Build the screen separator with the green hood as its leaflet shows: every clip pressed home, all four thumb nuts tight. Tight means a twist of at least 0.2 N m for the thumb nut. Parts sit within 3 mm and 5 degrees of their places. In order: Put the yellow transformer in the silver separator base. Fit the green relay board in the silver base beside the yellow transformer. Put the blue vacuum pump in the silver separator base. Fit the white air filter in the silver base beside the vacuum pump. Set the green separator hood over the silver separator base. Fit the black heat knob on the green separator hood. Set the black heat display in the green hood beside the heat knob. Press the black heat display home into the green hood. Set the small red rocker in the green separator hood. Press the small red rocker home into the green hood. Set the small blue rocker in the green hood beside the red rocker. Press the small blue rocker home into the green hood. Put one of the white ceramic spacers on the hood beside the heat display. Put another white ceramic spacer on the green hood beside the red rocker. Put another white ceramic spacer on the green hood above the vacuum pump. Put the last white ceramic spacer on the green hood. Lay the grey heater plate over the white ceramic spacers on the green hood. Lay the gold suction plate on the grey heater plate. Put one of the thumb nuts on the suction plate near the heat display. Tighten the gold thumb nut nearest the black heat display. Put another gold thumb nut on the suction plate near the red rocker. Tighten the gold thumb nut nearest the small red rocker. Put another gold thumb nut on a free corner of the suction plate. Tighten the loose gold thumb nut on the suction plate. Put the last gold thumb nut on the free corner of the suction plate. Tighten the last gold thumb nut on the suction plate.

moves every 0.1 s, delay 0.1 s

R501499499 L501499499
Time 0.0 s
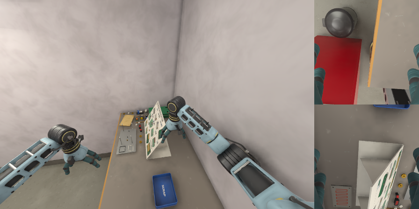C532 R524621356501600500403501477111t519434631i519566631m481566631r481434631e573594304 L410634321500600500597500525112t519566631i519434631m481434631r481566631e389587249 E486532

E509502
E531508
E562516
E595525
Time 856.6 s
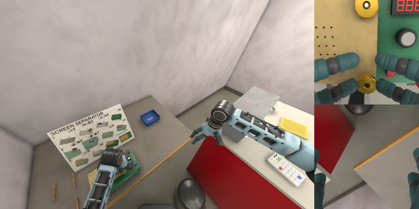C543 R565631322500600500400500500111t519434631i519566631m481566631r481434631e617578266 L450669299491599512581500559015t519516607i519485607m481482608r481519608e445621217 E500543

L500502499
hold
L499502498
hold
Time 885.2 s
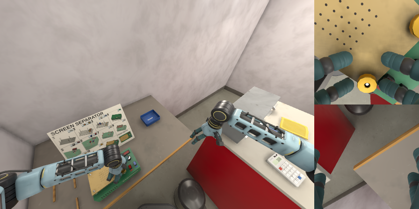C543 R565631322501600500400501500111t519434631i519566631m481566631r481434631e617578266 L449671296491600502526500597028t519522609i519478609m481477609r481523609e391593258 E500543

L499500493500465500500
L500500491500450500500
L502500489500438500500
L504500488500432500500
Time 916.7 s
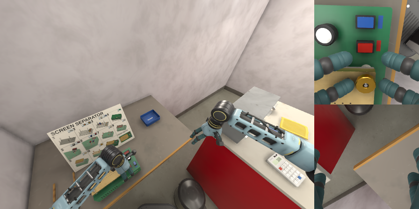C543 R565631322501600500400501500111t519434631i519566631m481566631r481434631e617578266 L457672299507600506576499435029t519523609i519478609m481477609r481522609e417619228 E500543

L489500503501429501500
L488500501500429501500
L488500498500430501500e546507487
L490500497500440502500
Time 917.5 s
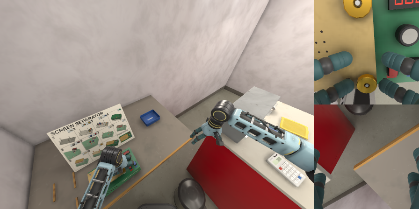C543 R565631322500600500400500500111t519434631i519566631m481566631r481434631e617578266 L451672299496600507584500555029t519523609i519478609m481478608r481522609e439622220 E500543

hold
hold
Lt500495500i500505500m500505501r500495500
Lm500510500
Lt500495500i500505500m500505500r500495500
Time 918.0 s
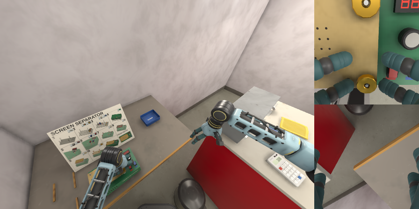C543 R565631322500600500400500500111t519434631i519566631m481566631r481434631e617578266 L451672299495600507581500559025t519520609i519479609m481479609r481520609e441622220 E500543

L500500499t500495500i500505500m500505500r500495500
Lt500495500i500505500m500500501r500495500
Lt500500499i500501499m500502499r500499499
Lt500498499i500504498m500506498r500495498
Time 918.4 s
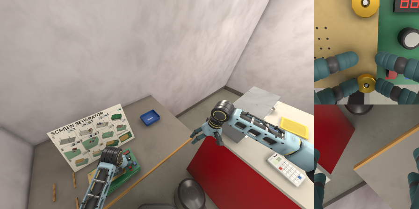C543 R565631322500600500400500500111t519434631i519566631m481566631r481434631e617578266 L451672299495600507581500559013t519514609i519485609m481483609r481516609e441622220 E500543

Lt500497498i500505497m500508496r500495497
Lm500507497
hold
L500499500500501500500i500501500
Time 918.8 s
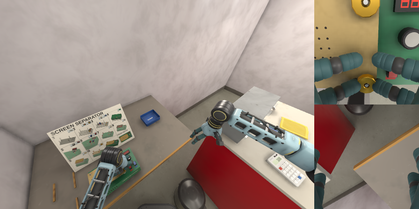C543 R565631322500600500400500500111t519434631i519566631m481566631r481434631e617578266 L451672299495600507581500559006t519512607i519489606m481486609r481515608e441622220 E500543

L501499500500510500500
L503499501500522500500t500501502i500497503m500501500r500498501
L505499502501539500500e471498506
L508499502501552500500m500502500
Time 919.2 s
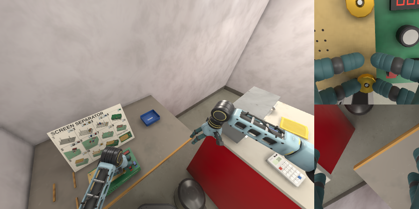C543 R565631322500600500400500500111t519434631i519566631m481566631r481434631e617578266 L451672299496600508589500547007t519512608i519489607m481485609r481515609e437622221 E500543

L509500500500561500500t500501501r500497500
L509501498500564500500
L509501496499566499500m500504499e456491517
L509501495499566499500
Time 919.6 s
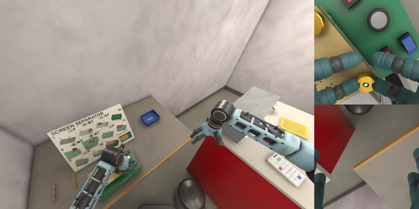C543 R565631322500600500400500500111t519434631i519566631m481566631r481434631e617578266 L454672300501600509598501482010t519513609i519487609m481484610r481514610e423620225 E500543

L508501493500566499500r500498499
L507501491500566499500m500504498
L506501490500566499500
L504501489499566499500
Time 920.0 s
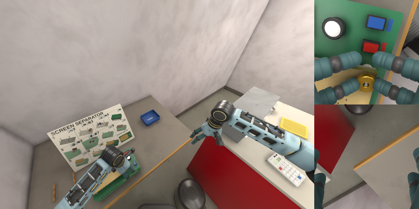C543 R565631322500600500400500500111t519434631i519566631m481566631r481434631e617578266 L457672298507600506560501420010t519513609i519487609m481485610r481515610e411616231 E500543

L502501488499566499500
L500501487499567499500
L498501487499567499500m500503499
L497501488499566499500
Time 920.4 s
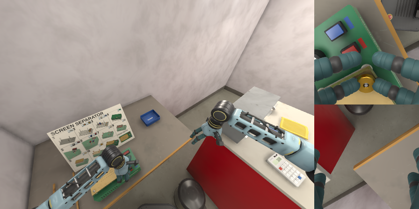C543 R565631322500600500400500500111t519434631i519566631m481566631r481434631e617578266 L458672295508600500499500400010t519513609i519487609m481485610r481515610e405612236 E500543

L494501489499566499500
L493501490499566499500
L491501492499566499500
L490500494499566499500
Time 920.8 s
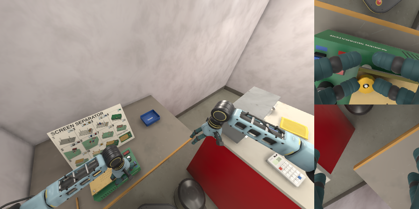C543 R565631322501600500400501500111t519434631i519566631m481566631r481434631e617578266 L457672292506600494431500427010t519513609i519487609m481485610r481515610e398607243 E500543

L489500496499566499500
L489501498499566500500
L489501499500567500500
L489501501500567500500
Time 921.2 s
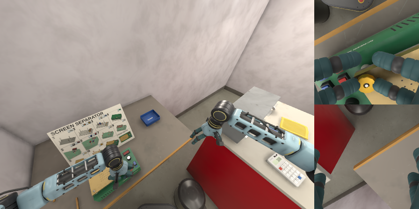C543 R565631322501600500400501500111t519434631i519566631m481566631r481434631e617578266 L454672290500600491400500502010t519513609i519487609m481485610r481515610e394601250 E500543

L490501503499566500500
L491501505499566500500
L492501507500566500500
L493501508500567500500
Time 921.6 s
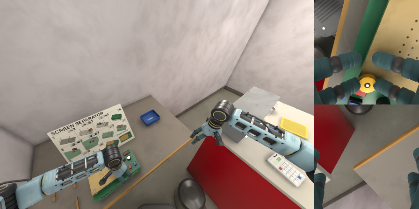C543 R565631322501600500400501500111t519434631i519566631m481566631r481434631e617578266 L450672292494600493428500570010t519513609i519487609m481485609r481516610e392597254 E500543

L495501509500567500500m500502500
L497501509500565501500
L499501508500556501500
L500501506500544501500
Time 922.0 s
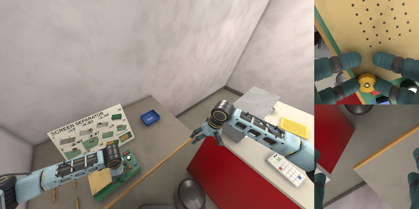C543 R565631322501600500400501500111t519434631i519566631m481566631r481434631e617578266 L449672294491600498485500599010t519513609i519487609m481485609r481516610e391594257 E500543

L500501504500528500500
hold
hold
Lr500497499
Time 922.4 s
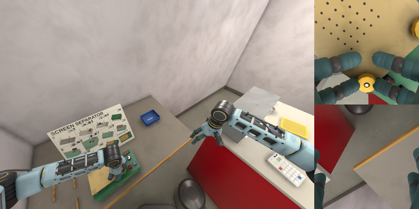C543 R565631322500600500400500500111t519434631i519566631m481566631r481434631e617578266 L449672296491600502525501597010t519513609i519487609m481485610r481515610e390593259 E500543

hold
hold
Lm500503499r500497499
hold
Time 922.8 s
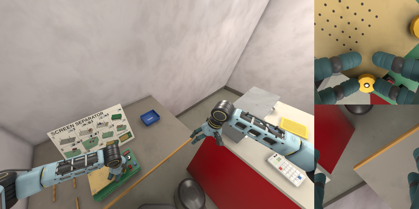C543 R565631322501600500400501500111t519434631i519566631m481566631r481434631e617578266 L449672296491600502525500597010t519513609i519487609m481485609r481515610e390593259 E500543

L500502499
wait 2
L499501499t500495500i500505500m500501500r500499499
L499499499m500501500
Lt500495500i500505500m500501500
Lt500495500i500505500m500501500r500499500
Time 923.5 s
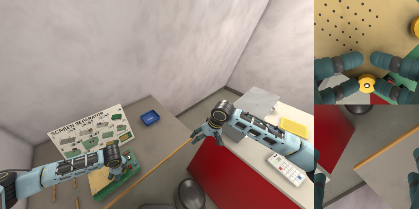C543 R565631322500600500400500500111t519434631i519566631m481566631r481434631e617578266 L449672296491600502525501597002t519509609i519491609m481485609r481516609e390593259 E500543

Lt500499500i500501500
Lt500498498i500504497m500505497r500495497
Lt500495494i500509492m500511492r500489492
Lt500491491i500513487m500516487r500484487
Li500513488r500484487
Lt500491494m500516488r500484488
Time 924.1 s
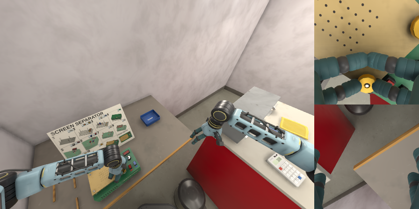C543 R565631322501600500400501500111t519434631i519566631m481566631r481434631e617578265 L449672296491600502525500597000t519505607i519495606m481487608r481514608e390593259 E500543

Lt500492494i500512490
L500499499
Lt500493495i500510492m500514490r500486490
Lt500495497i500508495m500511493r500489493
L500499500500502500500t500497498i500505497m500508495r500492495
L500499500500505500500t500498500i500503499m500505497r500494497
L500499500501507500500t500498499i500503498
L500499500501508500500m500506496
L500499500500507500500
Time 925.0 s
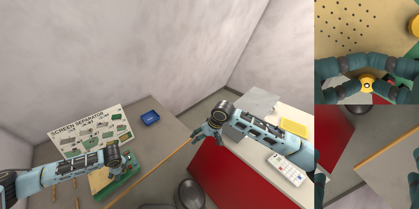C543 R565631322501600500400501500111t519434631i519566631m481566631r481434631e617578266 L449672296491600502529500596000t519506608i519494608m481487609r481514609e390593259 E500543

L500500500500505500500
hold
hold
hold
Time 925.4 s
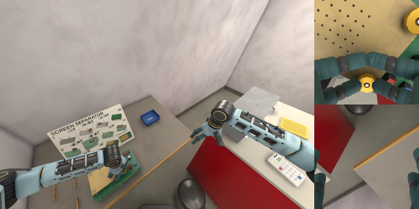C543 R565631322501600500400501500111t519434631i519566631m481566631r481434631e617578266 L449672297491600503535500594000t519506608i519494608m481487609r481514609e390592259 E500543

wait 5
L500500499500503500500
L500500500500506500500
L500499500500508500500
L500499500500508500500
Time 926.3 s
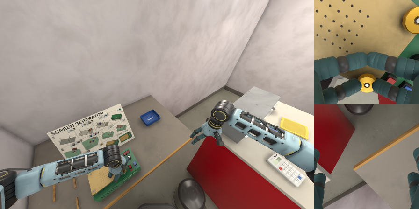C543 R565631322501600500400501500111t519434631i519566631m481566631r481434631e617578266 L449672297491600503538500592000t519506608i519494608m481487609r481514609e390592259 E500543

L500499500500506500500m500506496
Lt500499499i500502498m500504497r500496497
hold
hold
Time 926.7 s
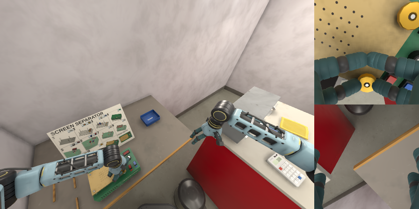C543 R565631322500600500400500500111t519434631i519566631m481566631r481434631e617578266 L449672297492600504544500590000t519506608i519494608m481486609r481514609e390592259 E500543

hold
Li500502499
hold
L500498499
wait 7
L500498499500503500500
L501498500500506500500
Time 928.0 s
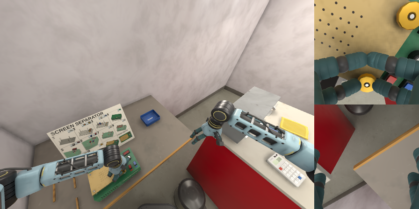C543 R565631322501600500400501500111t519434631i519566631m481566631r481434631e618578265 L449671297491600504544500590000t519506608i519494608m481486609r481515609e390592259 E500543

L501499500500508500500
L501499501500509500500
hold
hold
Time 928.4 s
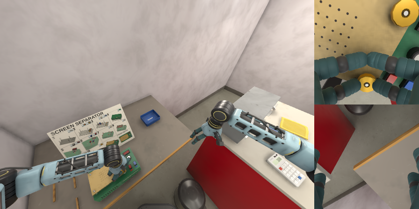C543 R565631322501600500400501500111t519434631i519566631m481566631r481434631e618578266 L450671297492600505552500586000t519506608i519494608m481486609r481515609e390592260 E500543

hold
hold
L500499499
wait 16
L501498499500503500500t500499499m500504497
L501497500500506500500t500503500i500497500m500502498r500498498
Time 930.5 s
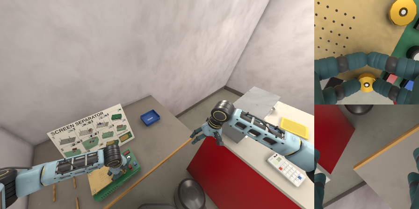C543 R565631322501600500400501500111t519434631i519566631m481566631r481434631e618578266 L449671297492600505552500585000t519506608i519494608m481486609r481515609e390592260 E500543

L501497500500508499500t500508501i500492501m500499500r500500499
L501496500500508499500t500509501i500491501m500498500r500501500
hold
L501499499500503500500r500501500
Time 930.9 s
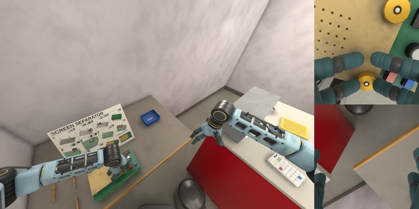C543 R565631322501600500400501500111t519434631i519566631m481566631r481434631e618578265 L450671298493600505559500581011t519514609i519487609m481484609r481515609e390591260 E500543

Li500498500
hold
hold
Lt500495500i500505500m500505500r500495500
hold
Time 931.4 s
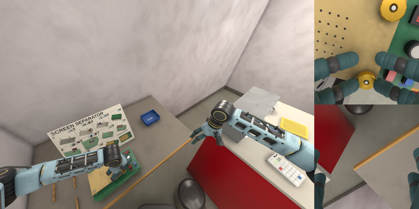C543 R565631322501600500400501500111t519434631i519566631m481566631r481434631e617578266 L450671298493600505560500580016t519516609i519484609m481484609r481516609e390591260 E500543

Lt500495500i500505500m500500499r500499500
Lt500495500i500505500m500500499r500500499
Lt500495500i500505500
Lt500495500i500505500
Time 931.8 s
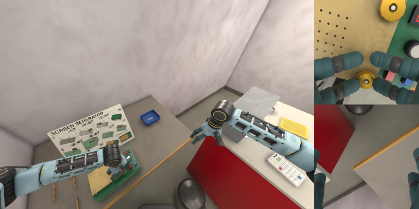C543 R565631322500600500400500500111t519434631i519566631m481566631r481434631e617578266 L450670298493600505560500580003t519509609i519490609m481484609r481515609e390591260 E500543

Lt500497500i500503500
Lt500497497i500505496m500507496r500493496
Lt500492493i500512490m500515491r500485491
Lt500488488i500518482m500521483r500479483
Lt500488489i500518482m500522481r500478481
Li500517483m500522480r500478480
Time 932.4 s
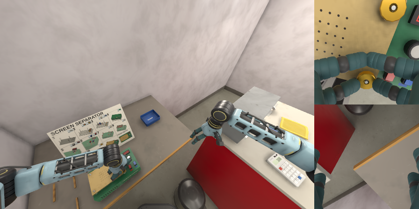C543 R565631322501600500400501500111t519434631i519566631m481566631r481434631e617578266 L450670298493600505560500580000t519505607i519495607m481485609r481515609e390591260 E500543

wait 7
L500501499500502500500
L500502499500504500500
L500502500500506500500
L500501500500506500500
hold
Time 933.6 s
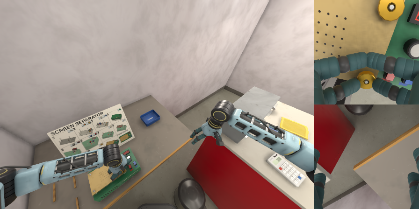C543 R565631322501600500400501500111t519434631i519566631m481566631r481434631e617578266 L450670298493600505563500578000t519505607i519495607m481485609r481515609e390591261 E500543

L500500499500499500500
hold
hold
hold
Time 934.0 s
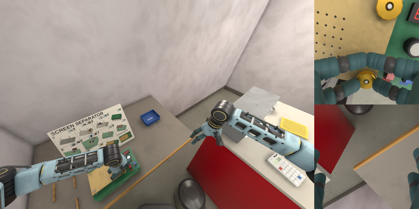C543 R565631322500600500400500500111t519434631i519566631m481566631r481434631e617578266 L450670298493600505563500577000t519505607i519495607m481485609r481515609e390591261 E500543

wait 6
L500500500500502500500
L500500500500503500500
L500500500500504500500
hold
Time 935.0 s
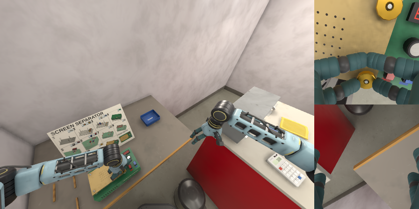C543 R565631322501600500400501500111t519434631i519566631m481566631r481434631e617578266 L450670298493600505564500577000t519505607i519495607m481485609r481515609e390591261 E500543

L500500499500503500500
hold
hold
hold
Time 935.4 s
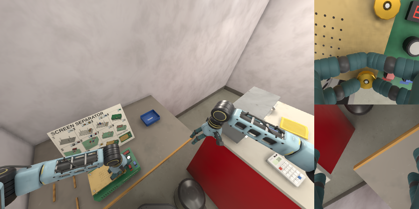C543 R565631322501600500400501500111t519434631i519566631m481566631r481434631e617578266 L450670298493600505566500575000t519505607i519495607m481485609r481515609e390591261 E500543

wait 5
Lt500491492i500515486m500521482r500479482
Lt500501498i500503495m500511491r500489491
Lt500514502i500487501m500497498r500503498
Lt500518502i500480502m500490500r500510500
Li500481503m500488500r500512500
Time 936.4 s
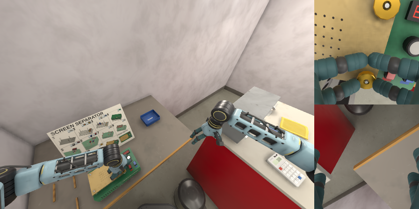C543 R565631322501600500400501500111t519434631i519566631m481566631r481434631e617578266 L450671298493600505566500575005t519512608i519491607m481484608r481515608e390591261 E500543

Lt500509501m500491501r500509501
Lm500496501r500504501
hold
Lt500501500
hold
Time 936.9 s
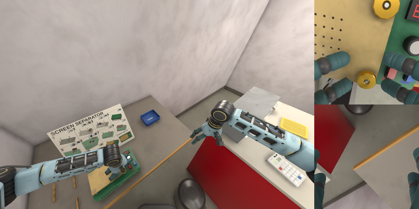C543 R565631322501600500400501500111t519434631i519566631m481566631r481434631e617578266 L450671298493600505567500575034t519525609i519475609m481475610r481525610e390591261 E500543

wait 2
L499495500501500500500
L499489500501499500500
L499483499501494500500
L498480497501488500500
L497481496500480501500
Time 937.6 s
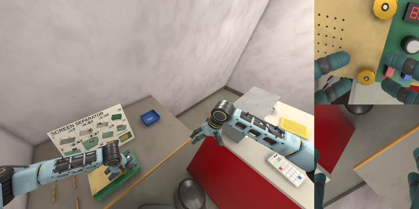C543 R565631322501600500400501500111t519434631i519566631m481566631r481434631e617578266 L450667298493600506564500577034t519525609i519475609m481475610r481525610e389589260 E500543

L497485495500471500500
L497488493499457500500
L497491490499444500500
L498493489500435500500
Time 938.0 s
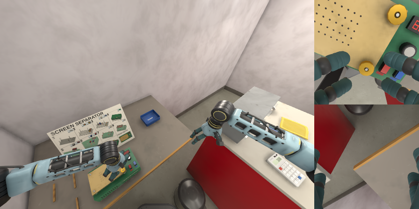C543 R565631322501600500400501500111t519434631i519566631m481566631r481434631e617578266 L449662296492600503533500594034t519525609i519475609m481475610r481525610e388589259 E500543

L499494488500431500500
L500494488500429500500
L501494488500429499500
L502494489500429499500
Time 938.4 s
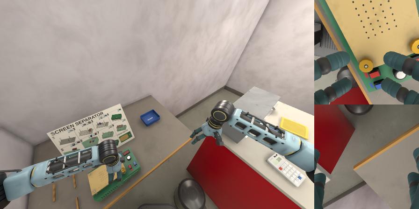C543 R565631322500600500400500500111t519434631i519566631m481566631r481434631e617578266 L449660294492600497467500594034t519525609i519475609m481475610r481525610e388591257 E500543

L503495491500429500500
L503496492500429500500
L504496493500429500500
L503496495501429500500
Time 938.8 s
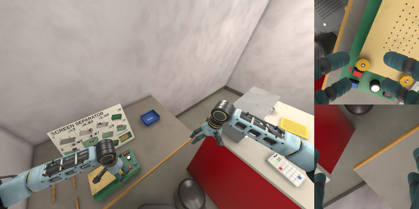C543 R565631322500600500400500500111t519434631i519566631m481566631r481434631e617578266 L450659291497600493409500542034t519525609i519475609m481475610r481525610e388592253 E500543

L503497498501429500500
L502498500501429500500
L501498502501429500500
L499499503501429500500
